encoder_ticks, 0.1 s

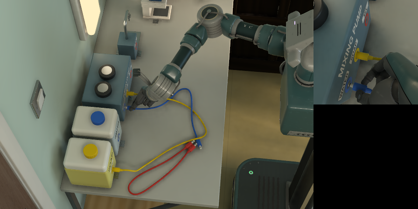R joints 80 28 -91 94 -130 86 0, 635 -45 54, 58 39 -72, -2 -87 -50, 3, tips 18 35 123, 16 60 125, 7 45 63, -10 43 56, -22 42 51. Torso joints 631. Base. Camera 332 972 1736, 11 -52 -85, -99 -13 -4
2953,2369,1007,3117,573,3023,2047,3,18,35,123,16,60,125,7,45,63,-10,43,56,-22,42,51,631,0,0,2048

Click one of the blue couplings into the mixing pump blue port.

2956,2364,1011,3097,590,3020,2023,0,19,43,120,17,51,122,7,45,63,-10,43,56,-22,42,51,631,0,0,2048
